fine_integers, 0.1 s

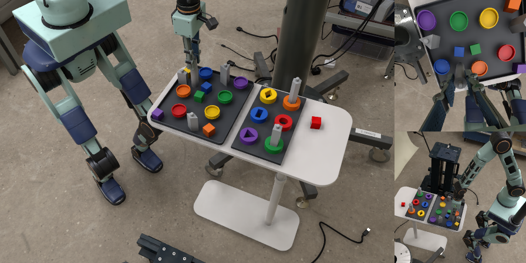R 312 222 814, 0 0 -100, 35 -94 0, 23. Base. Camera 933 -329 1519, -46 40 -79, 71 70 -6
31208,22197,81450,30904,5544,68,2305,0,0,0

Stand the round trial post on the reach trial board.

31308,22206,82050,30905,5545,66,0,-13,-13,-1
